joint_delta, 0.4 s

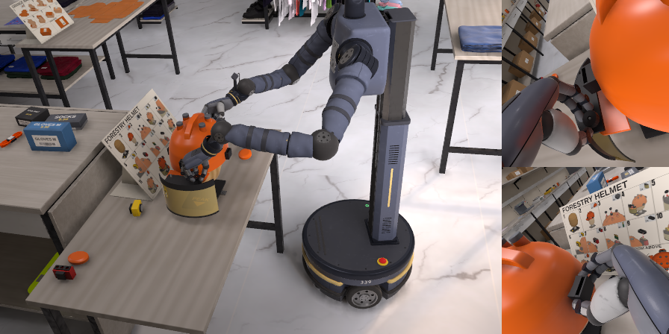R joints 38 13 -52 93 11 -39 102, 610 108 225, 22 88 -42, 97 -24 0, 29, tips 13 24 124, 22 68 125, 4 69 125, -10 43 56, -22 42 51. L joints 44 57 -37 83 61 -59 11, 630 410 197, 4 -5 -100, -100 7 -5, 17, tips 8 -33 122, 24 -70 125, 5 -60 124, -10 -42 57, -22 -41 51. Torso joints 736. Base. Camera 340 1726 1163, 6 -81 -58, -100 -2 -9

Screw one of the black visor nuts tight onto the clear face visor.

R501500499500502500499485t504543480i499476492m501478490r500499500l500500500 L500499499502499497503512t505507501i500501500m501489502r501503506l501502506 B500500500
